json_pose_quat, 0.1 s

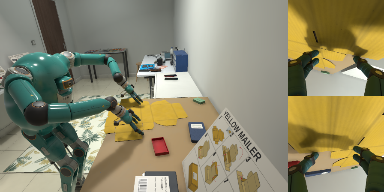R 627 -166 825, 51 33 -79, -34 93 17, 88, tips 0 -54 145, 12 51 147, -12 51 147. L 587 190 826, 62 -1 -79, -21 96 -18, 88, tips 0 54 146, 12 -51 147, -12 -51 147. Base. Camera 766 -960 1357, -11 91 -39, 99 9 -7
{"right": {"position": [0.627, -0.166, 0.825], "rotation": [0.294, -0.137, 0.936, 0.134], "gripper": 0.088, "thumb": [0.000, -0.054, 0.145], "index": [0.012, 0.051, 0.147], "middle": [-0.012, 0.051, 0.147]}, "left": {"position": [0.587, 0.190, 0.826], "rotation": [0.322, -0.130, 0.936, -0.051], "gripper": 0.088, "thumb": [0.000, 0.054, 0.146], "index": [0.012, -0.051, 0.147], "middle": [-0.012, -0.051, 0.147]}, "base": [0.000, 0.000, 0.000]}

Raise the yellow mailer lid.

{"right": {"position": [0.592, -0.173, 0.822], "rotation": [0.287, -0.133, 0.938, 0.139], "thumb": [0.000, -0.054, 0.146], "index": [0.012, 0.052, 0.147], "middle": [-0.012, 0.052, 0.147]}, "left": {"position": [0.580, 0.187, 0.823], "rotation": [0.318, -0.135, 0.937, -0.056], "gripper": 0.090, "thumb": [0.000, 0.055, 0.146], "index": [0.012, -0.052, 0.147], "middle": [-0.012, -0.052, 0.147]}}
